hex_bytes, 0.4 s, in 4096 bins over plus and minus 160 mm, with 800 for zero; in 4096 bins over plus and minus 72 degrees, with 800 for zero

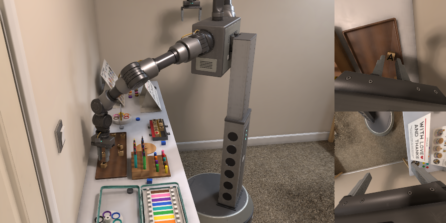R 163 317 2191, 0 100 0, -99 0 -12, 110. L -331 873 1306, -4 99 -11, -95 0 32, 30. Base. Camera 1706, 0 42 91, 100 1 0

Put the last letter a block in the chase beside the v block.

80080080080080080000081480D8228097F87F7BAC800800800
